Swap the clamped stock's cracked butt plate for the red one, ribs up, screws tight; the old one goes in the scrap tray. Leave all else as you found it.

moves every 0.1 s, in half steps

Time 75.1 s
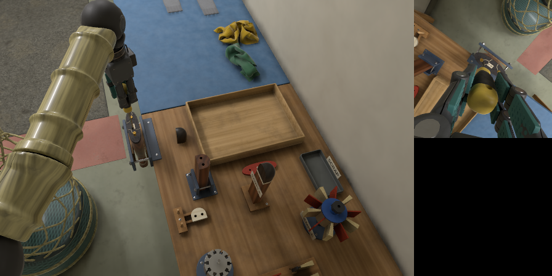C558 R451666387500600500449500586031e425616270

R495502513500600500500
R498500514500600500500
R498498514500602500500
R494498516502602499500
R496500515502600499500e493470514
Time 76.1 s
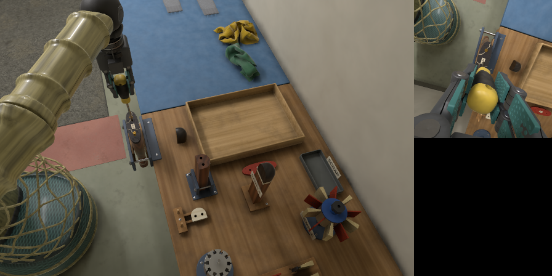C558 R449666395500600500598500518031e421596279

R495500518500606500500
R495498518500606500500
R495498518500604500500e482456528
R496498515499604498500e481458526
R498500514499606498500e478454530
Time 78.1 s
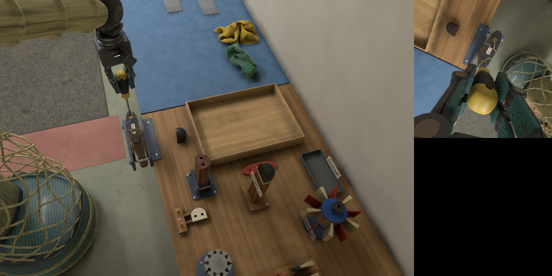C558 R447670403500600500411500455031e399559307

hold
R498500501
hold
hold
hold
R501502502
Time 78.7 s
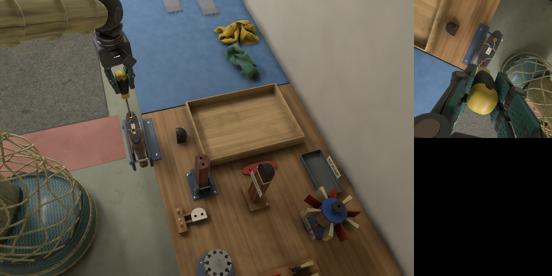C558 R447670403500600500411500455031e399559307

R501506502
R501512502
R501516502499492498500
R498514501499450498500
R500514500500406500500
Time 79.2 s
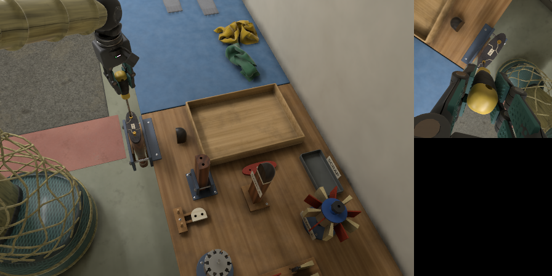C558 R447671404501600499425501434031e401561306

R502514499499386503500
R501514497500384504500
R499514498501386502500
R499514498501386502500
R499514498499388503500
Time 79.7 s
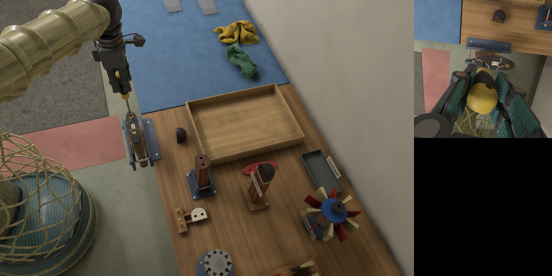C558 R447671404501600500522500402031e413576295

R501514497499390503500
R501514497499390503500
R499514498498390501500
R499514498500390500500
R502514499498392501500
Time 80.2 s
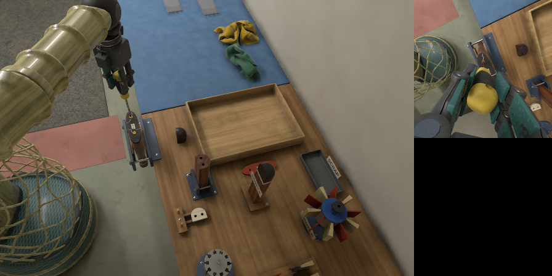C558 R446671403500600500595500468031e420590288

R502512499498392501500
R502512499500390500500
R502512499501390502500
R502512499501394502500
R501512502501396502500
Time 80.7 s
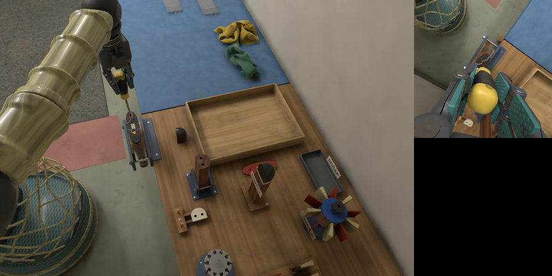C558 R446671403500600499583500555031e425601286

R501512502500394500500
R501512502501394502500e520552491
R501512502503396501500
R503512501503396501500
R501512502503396503500
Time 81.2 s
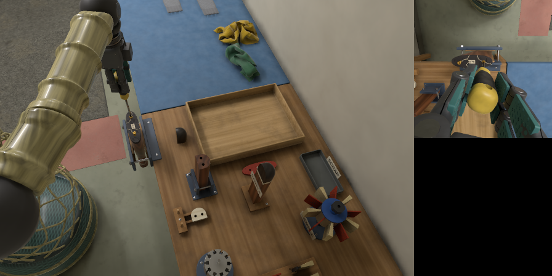C558 R446671403501600499491501600031e429611285

R501512502502396504500
R501512502502398504500
R499512503503430503500
R499512503503472503500e506526493
Re505520496
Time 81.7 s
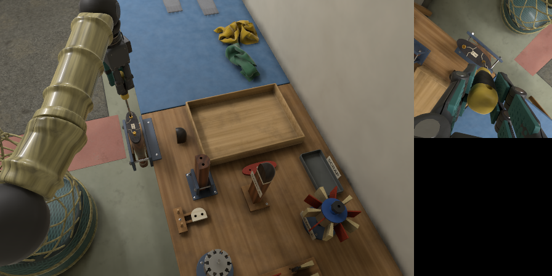C558 R446671403501600499436502577031e431616285

R499512503503498503500
hold
hold
R501500502
R501488502502502504500
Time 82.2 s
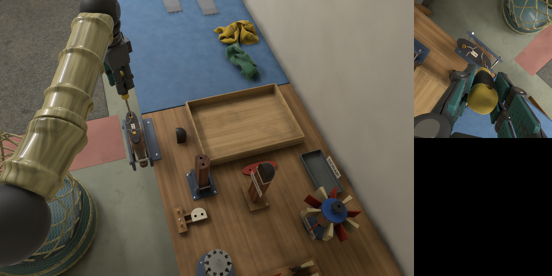C558 R447671403501600499436501577031e431617284

R499484503503536503500
R498490501502576499500
R498498501500598500500
R500498500500602500500e489470501
R503500501502602499500
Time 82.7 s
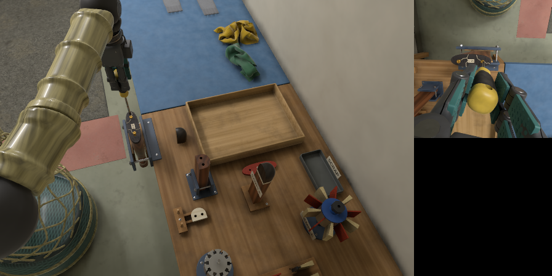C558 R446669403500600500497500600031e429610285

R500500500502602499500
R498500501500604500500
R500498500499604498500
R501500502499606498500
R500500500502608499500e485466507
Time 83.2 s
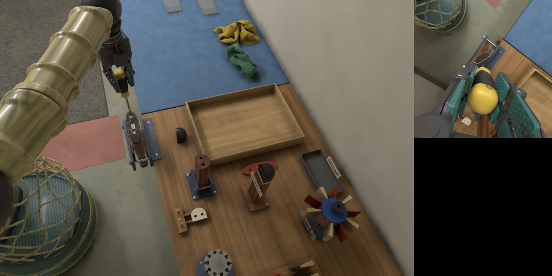C558 R447670403500600500587500548031e425599286

R500500500502608499500
R502500499500608500500
R500498500500608500500
R499498503502606499500
R500500500501606497500
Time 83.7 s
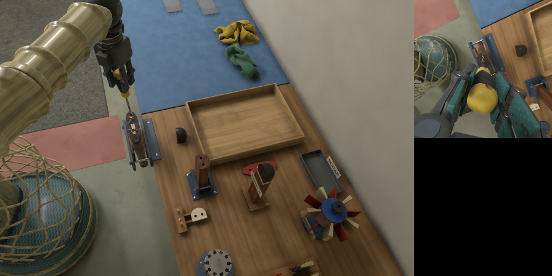C558 R447670403500600500587500451031e419588289

R502500499499608498500
R500500500500608500500
R498498501500608500500
R500498500502610499500
R500500500501612497500
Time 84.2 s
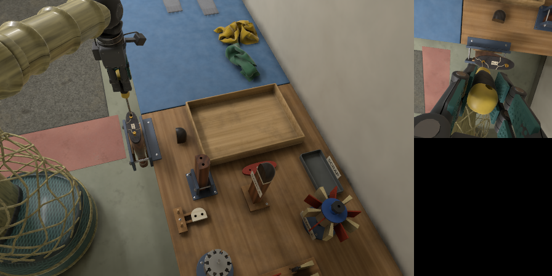C558 R447670403500600500502500400031e411574295

R500500500499612498500
R500498500500612500500
R500498500500614500500
R500500500499614498500
R500498500499582498500
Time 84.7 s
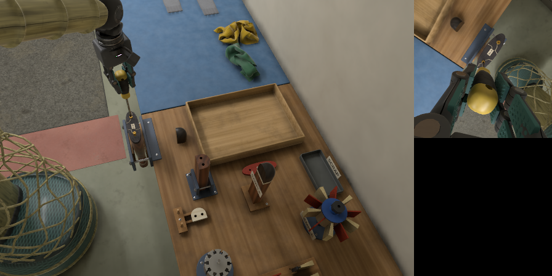C558 R447670403500600500415500448031e399559307

R498498501500536500500
hold
hold
R500498500
hold
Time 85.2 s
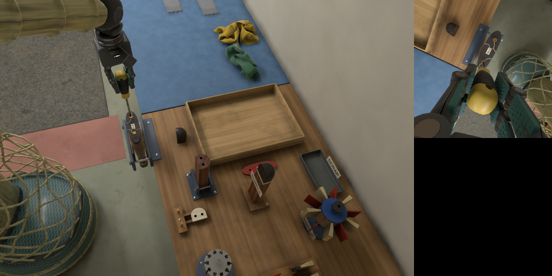C558 R447670403500600500411500455031e397557309

R499498503
R499498503
hold
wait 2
R500498500
hold
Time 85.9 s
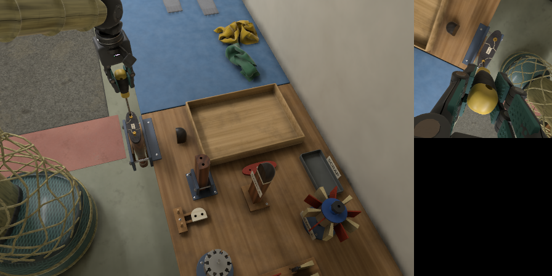C558 R447670403500600500411500455031e397557309

R500502500
R502506499
R502512499
R500514500500488500500
R498510501499446498500
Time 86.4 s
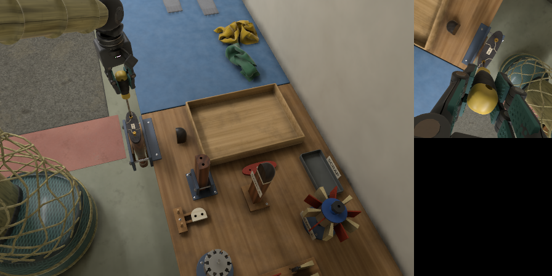C558 R447671403500600500415500447031e399558309

R498508501500404500500
R502508499501386502500
R502508499502384504500
R499508498501386502500
R497508499500386500500
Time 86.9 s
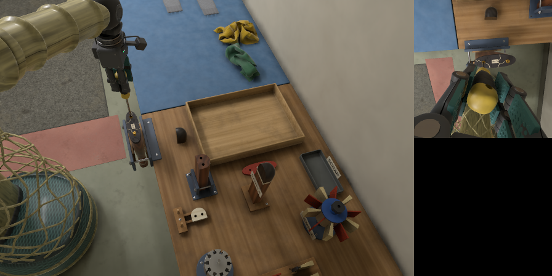C558 R447671403501600500503500400031e410572297

R498508501499388503500
R500508500499390503500
R501508497499390503500
R499508498501390502500
R500508500500390500500
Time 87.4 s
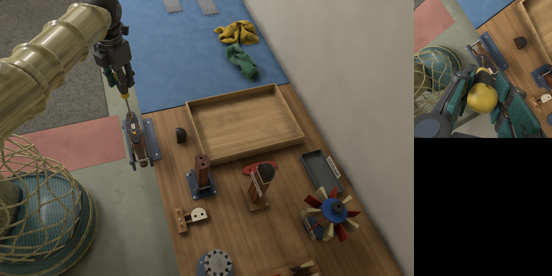C558 R446671403500600500587500451031e418586290

R500508500498390501500
R501508502498392501500
R500506500500392500500
R502506499501390502500
R502506499501392502500
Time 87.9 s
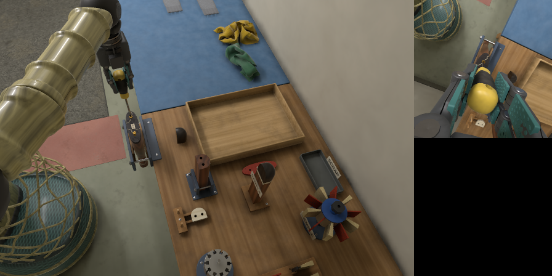C558 R446671403500600499587500549031e424598287

R501506502501396502500e521552488
R499506503502396499500
R501506502503394501500
R501506502503396501500
R502506504503396501500
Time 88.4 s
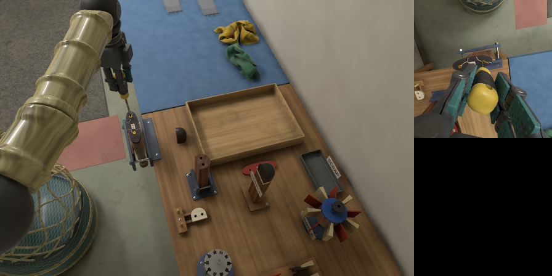C558 R446671403501600499509501600031e428608285

R500506504501396502500
R500506504503396501500
R499506503503400503500e512544492
R499506503503434503500
R499506503503474503500
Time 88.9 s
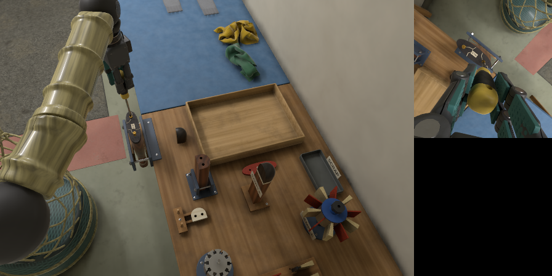C558 R446671403501600499437502577031e431616285

R499506503
hold
hold
R499496503
R499486503503504503500
R499484503503538501500
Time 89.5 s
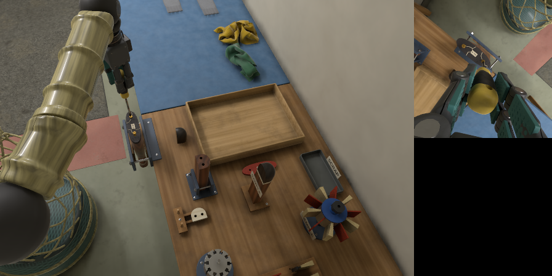C558 R446670403500600500437501578031e431616285

R500492500502580499500
R498498501500598500500e490470502
R500500500500602500500
R501500502502602499500
R500498500502602499500
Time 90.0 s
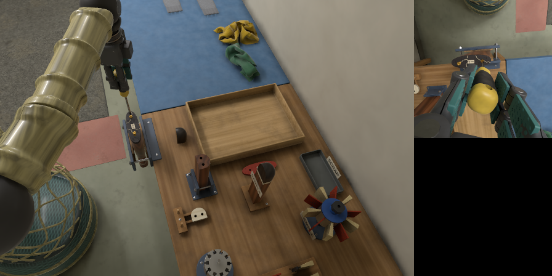C558 R446669403500600500519500598031e428607285

R500500500500604500500
R501500502500606500500e487466506
R501500502500606500500
R500500500500606500500
R500498500501608497500
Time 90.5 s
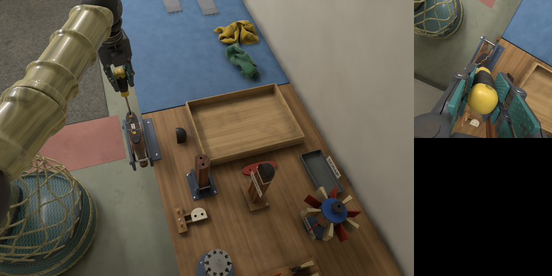C558 R447669403500600500593500538031e424597287

R500498500501608497500
R500500500500608500500
R502500499500608500500
R503500501502608499500
R498500501502608499500e475456518
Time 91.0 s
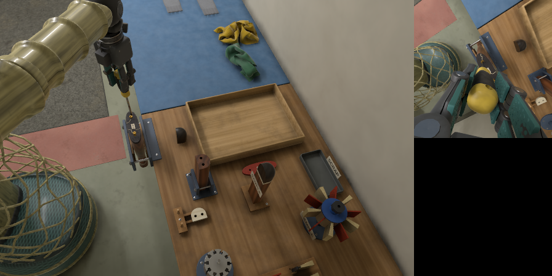C558 R447669403500600500580500440031e417584290

R498500501499610498500
R500498500499612498500
R501498502500612500500
R500498500500612500500
R500500500500612500500
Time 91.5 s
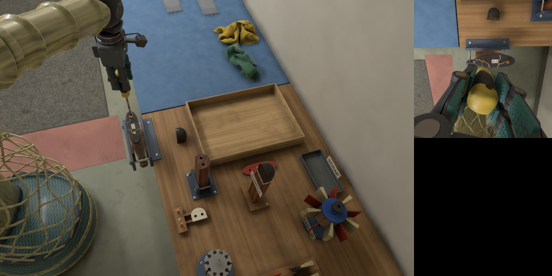C558 R447669403500600500488500401031e408570298

R500500500501612497500
R500498500499614498500
R500498500499612498500
R500498500500574500500
R500498500500528500500
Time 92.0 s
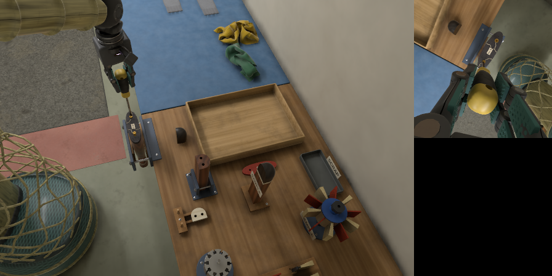C558 R447669404500600500412500453031e397556309

hold
hold
hold
hold
hold
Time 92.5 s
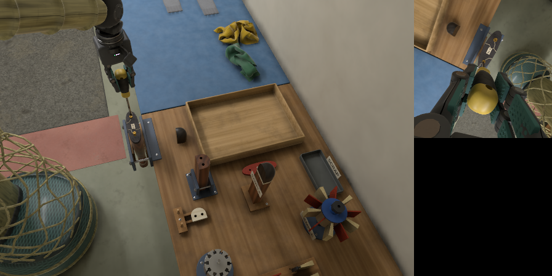C558 R447669403500600500411500455031e397556310

R499502498
hold
hold
hold
R497502503
R497506503
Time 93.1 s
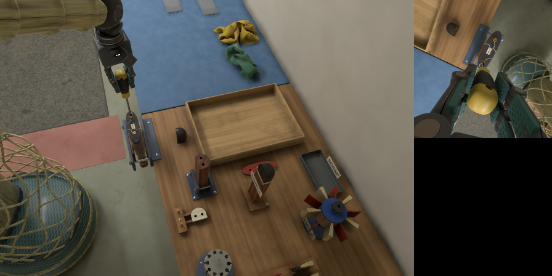C558 R447670403500600500411500455031e397556310

R497510503
R498514501500492500500
R498514501500450500500
R500512500501406502500
R502512499502384504500
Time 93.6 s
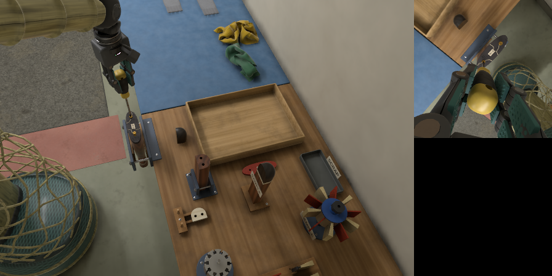C558 R446671404501600499433500426031e401561306

R501512497502380504500
R500512500501382502500
R498512501501386502500
R500512500501388502500
R502512499502390504500
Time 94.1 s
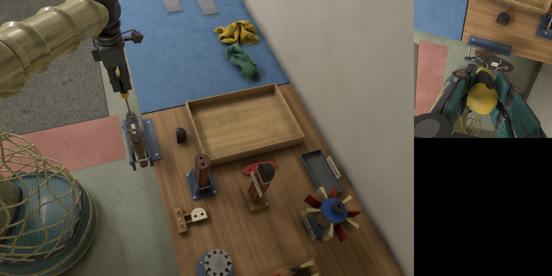C558 R446670404501600499534499406031e413577294

R502512499502390504500
R500510500501390502500
R500510500501390502500
R500510500501392502500
R500510500501392502500
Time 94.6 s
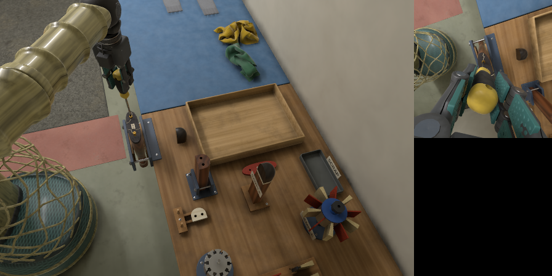C558 R446670403500600499595499470031e420590289

R500510500501390502500
R501510502501390502500
R501510502501394502500
R501510502501396502500
R501510502503394501500
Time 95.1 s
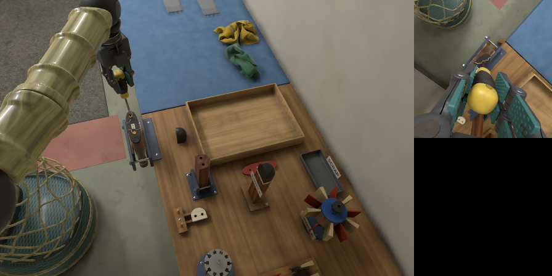C558 R446670403500600499570501572031e426601286

R501510502503394501500
R501510502503396501500e517552490
R502510504503396501500
R502510504503396503500
R502510504503396503500
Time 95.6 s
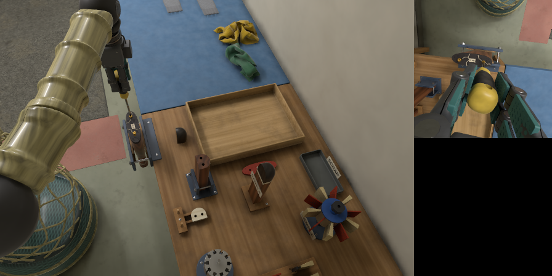C558 R446670403501600498480502598031e429611285

R499510503503400503500
R499510503503434503500
R499510503503474503500
hold
hold
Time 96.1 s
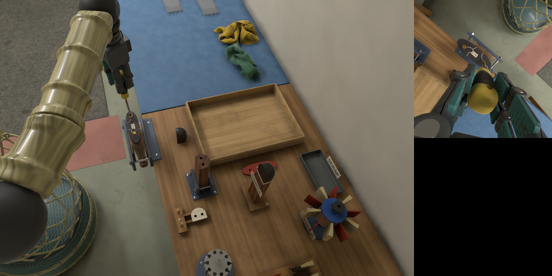C558 R446670403501600498436502577031e431615285

R500496504
R500486504503506503500
R499486503505542502500e496490495
R496492500503582501500e492480497
R497498499500600500500e489468501
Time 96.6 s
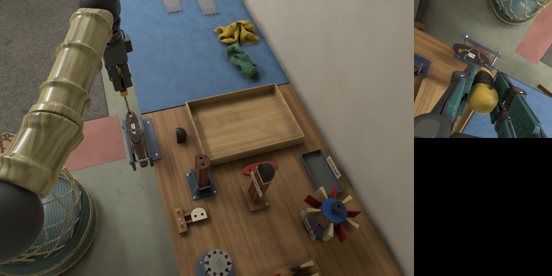C558 R446668403500600500463500593031e430612284

R498502501499602498500
R496502502502602499500
R496502500502604499500
R497498499500604500500
R498500501500604500500e485464507
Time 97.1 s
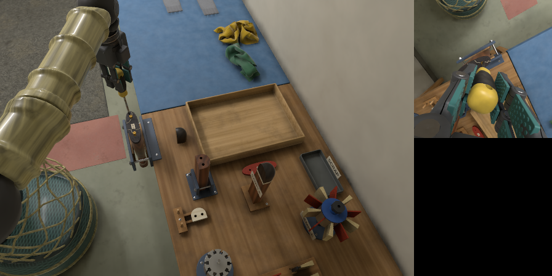C558 R445669403500600500556500583031e426602285

R500500500500602500500
R500500500500568500500
hold
hold
hold
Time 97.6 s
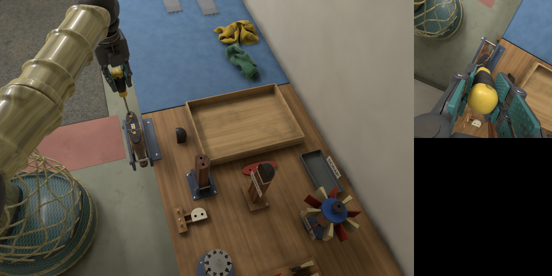C558 R445669403500600500589500546031e423597286

R504502498
R507504497
R505510498
R503514501500494500500
R499512503499458498500
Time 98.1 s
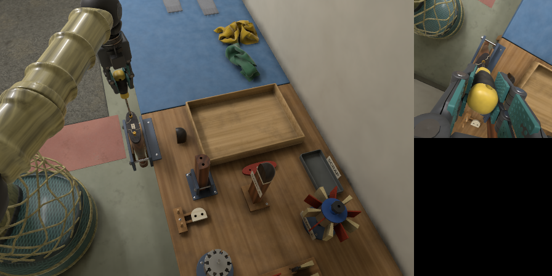C558 R446670403500600500588500547031e424598286

R499510503500418500500
R501510502501400502500
R503510501501396502500
R501510502501396502500e518550492
R499510503503396501500
